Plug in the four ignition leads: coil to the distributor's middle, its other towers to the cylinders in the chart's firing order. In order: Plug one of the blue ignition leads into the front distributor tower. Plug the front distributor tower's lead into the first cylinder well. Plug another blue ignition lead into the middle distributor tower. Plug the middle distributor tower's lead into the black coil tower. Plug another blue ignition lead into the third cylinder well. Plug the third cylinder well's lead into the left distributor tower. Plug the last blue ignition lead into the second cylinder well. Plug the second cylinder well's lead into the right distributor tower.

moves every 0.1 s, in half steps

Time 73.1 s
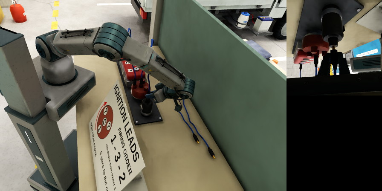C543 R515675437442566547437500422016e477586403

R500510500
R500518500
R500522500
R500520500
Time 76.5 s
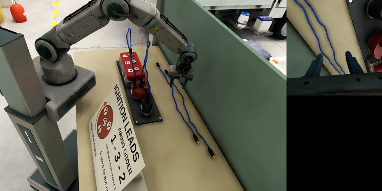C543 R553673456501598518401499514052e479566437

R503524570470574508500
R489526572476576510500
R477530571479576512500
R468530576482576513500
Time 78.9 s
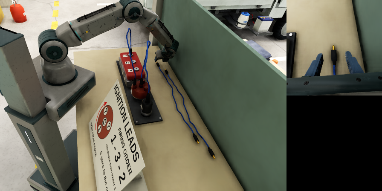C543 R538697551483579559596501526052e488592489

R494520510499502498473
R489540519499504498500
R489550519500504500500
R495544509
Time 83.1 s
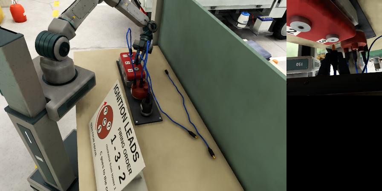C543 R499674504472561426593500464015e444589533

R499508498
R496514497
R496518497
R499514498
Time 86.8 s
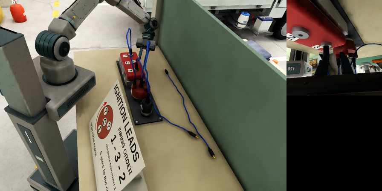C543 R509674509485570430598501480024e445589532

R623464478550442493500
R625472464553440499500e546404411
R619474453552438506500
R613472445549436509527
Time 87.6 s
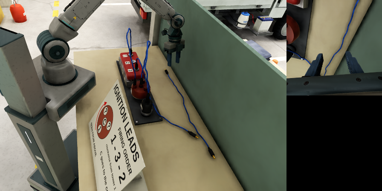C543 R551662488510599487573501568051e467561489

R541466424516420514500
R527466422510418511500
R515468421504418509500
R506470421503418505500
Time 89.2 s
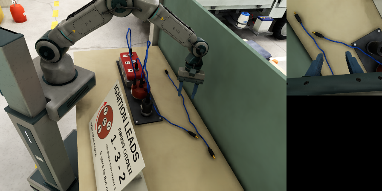C543 R558665424497596473401500512051e481567444

R544586432449434500500
R549592436446436495500
R550596447448442490500
R548596457453448485500e538574573
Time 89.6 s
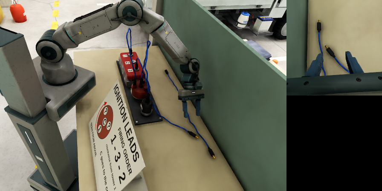C543 R567682412514583446404499473051e490579453

R536586473465456484500
R522572487478468486500
R511540495489482492500
hold
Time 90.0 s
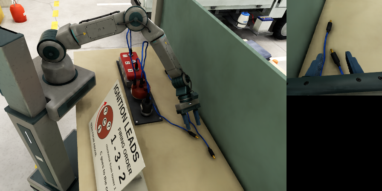C543 R573696408535570437413500451051e495592465

R502500499
hold
hold
R503520492500500500483
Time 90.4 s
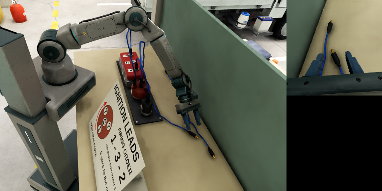C543 R573697408535570437413500451050e495592466

R506542481
R506552481
R505544491
R501532497
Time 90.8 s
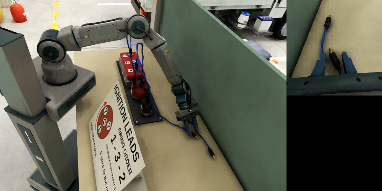C543 R574706405535570437413500451034e497600464

R500522500
R500512500
hold
R500500500500500500465
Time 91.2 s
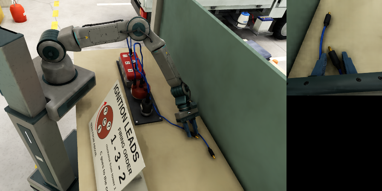C543 R574708405535570437413500451031e498603465

hold
hold
hold
hold
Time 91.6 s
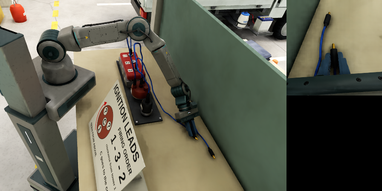C543 R574708405535570437413500451016e498603464

hold
hold
hold
hold
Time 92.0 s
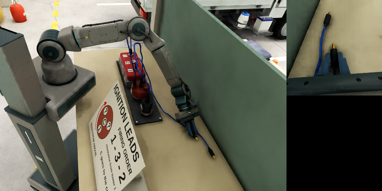C543 R574708405535570437413500451016e498603464

hold
hold
R500470504503498501500
R502436513506498504500
R502404523512498505500
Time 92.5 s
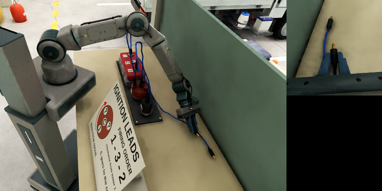C543 R574702406535571439413500450016e497597463

R500394531515498508500
R503386538516498510500
R502386546517498512500
R502386550520498513500
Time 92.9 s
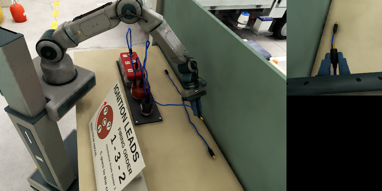C543 R574677415531580449414500449016e489577453

R499388552520496513500
R496390555520496513500
R494390561522496514500
R491392564523496515500
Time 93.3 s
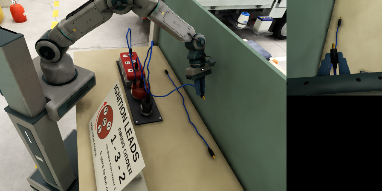C543 R573654427524589462416500446016e481565447

R490394565523496515500
R486398571524494517500
R480402577527494518500
R473406582528492520500
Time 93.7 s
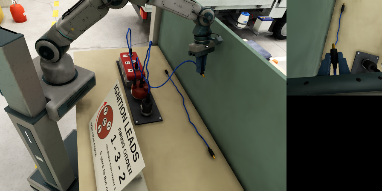C543 R570634442515597479418500443016e476560445

R466412586531490523500
R455422595532486524500
R445432598534482528500
R432448602533480531500
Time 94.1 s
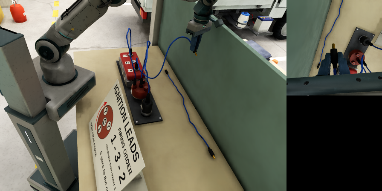C543 R560618461499600502425500434016e474558445

R424462604535478534500
R414482602533474535500
R409498596532470538500e504506494
R402518586530468539500e506508490
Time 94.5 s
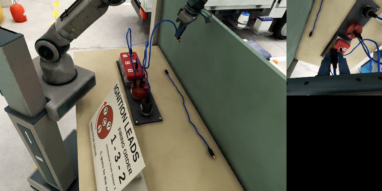C543 R543615481473594520440500420016e474558446

R402538572526468539500e509512491
R402558555522466536500
R407576537518464533500
R418592509511464528500
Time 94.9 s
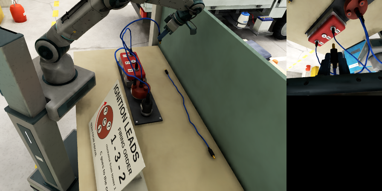C543 R525625491449583524458500409016e476560444

R431602487507466523500
R444606472505468515500
R457608461503472512500
R466606454502476508500
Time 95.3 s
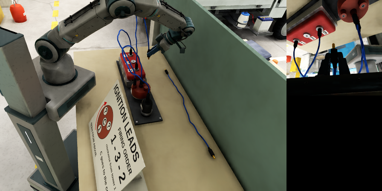C543 R513647486434574514480500402016e481567441

R475604454501478506500
R483592461500482504500
R488578470500486504500
R494560483499492503500
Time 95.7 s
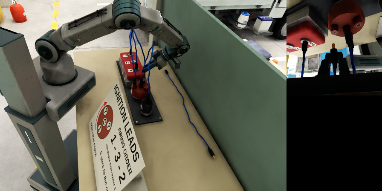C543 R509667477430571505494500400016e487576438

R496544491499494503500
R498524496
hold
hold
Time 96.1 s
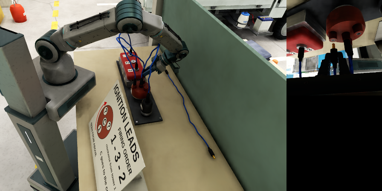C543 R509672477429570503495500400016e489580438

hold
hold
hold
R498506501
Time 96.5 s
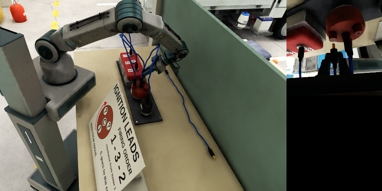C543 R509672477429570503495500400016e489580438

R496514502
R496516502
R498514501
R500514500
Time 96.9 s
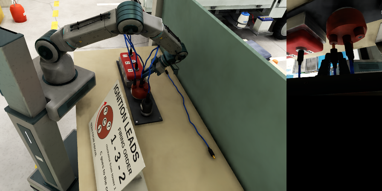C543 R508675477429570503495500400016e490581439

R500512500
hold
R500504500
hold
R500502500
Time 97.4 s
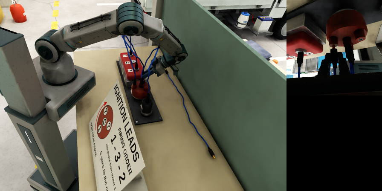C543 R508676477429570503495500400016e490582439

hold
R500504500
R500512500
R500518500
R500520500
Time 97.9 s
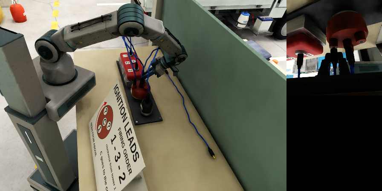C543 R509678477428570503495500400016e491583439

R500520500
R500522500
hold
R498516501
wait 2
R498506501
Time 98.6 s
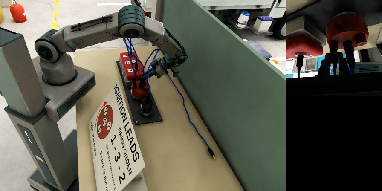C543 R509679477428569503495500400016e491585439

R498500501
R498498501
hold
hold
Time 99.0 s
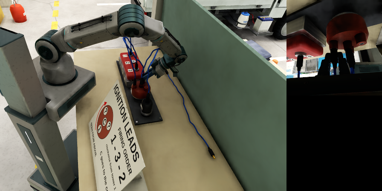C543 R509679477429570503495500400016e491584439

R500498500500500500514
R500498500500500500509
R500500500
hold
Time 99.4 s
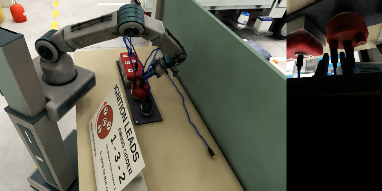C543 R508679477429570503495500400025e491584439

hold
hold
R524476504501506497500
R550452511499516494500
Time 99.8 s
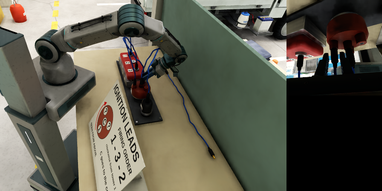C543 R510677477429571504494500400025e491584439

R571436532497536484500
R576434556494554474500
R577432576489566468500
R574436582486570467500
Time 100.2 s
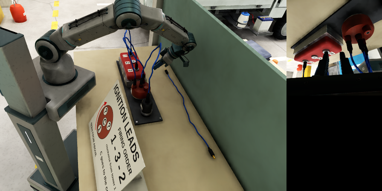C543 R525664487446581522461499408025e486575441

R570442584481570469500
R565448579477572471527
R559452576474574475500
R552458570473574477500
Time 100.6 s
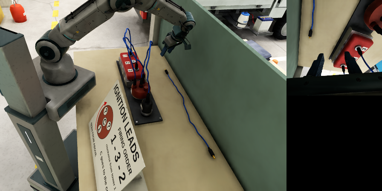C543 R539653503477593528421499439052e479564452

R543466561472574483500
R535472554471574487500
R525478546474576493500
R516486537476576496500
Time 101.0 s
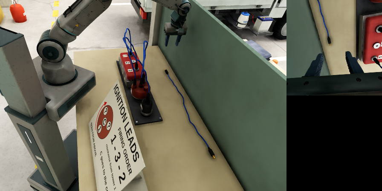C543 R546646515498599515401499488052e474559468

R504496527476578501500
R495506522479578503500
R485516514482580504500
R478522506486580507500
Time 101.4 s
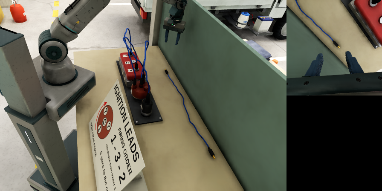C543 R546647520500600500409500542052e472561481

R471528501490580507500
R468534498490580507500
R464538495493580508500
R463542493494580510500
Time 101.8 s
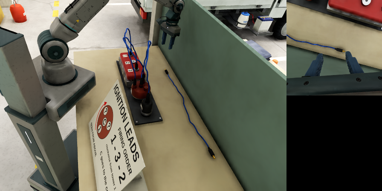C543 R539654520493600496447500585052e470562487

R463546489496580511500
R466548490498578510500
R470550493499578512500e508508498
R475550494500580513500
